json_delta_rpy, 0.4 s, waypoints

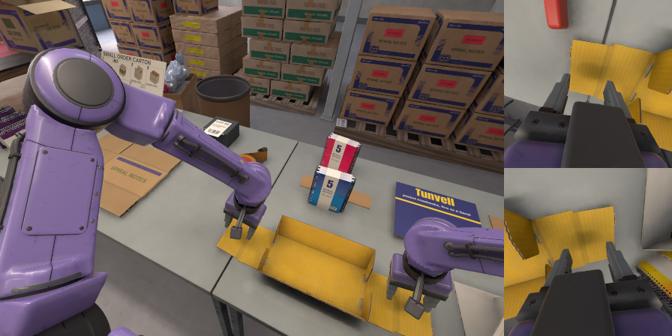R 456 -194 60, 0 -20 -98, 2 -98 20, 60. L 450 234 60, 0 20 -98, 1 -98 -20, 59. Base. Head 26 43. Camera 125 36 637, 66 32 -68, 44 -90 0

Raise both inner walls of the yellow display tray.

{"right": {"position": {"x": 1.0, "y": -38.7, "z": -32.7}, "rotation": {"roll": 15.4, "pitch": 0.0, "yaw": -0.1}}, "left": {"position": {"x": -0.1, "y": 34.9, "z": -34.4}, "rotation": {"roll": -15.4, "pitch": -0.1, "yaw": -0.1}}}
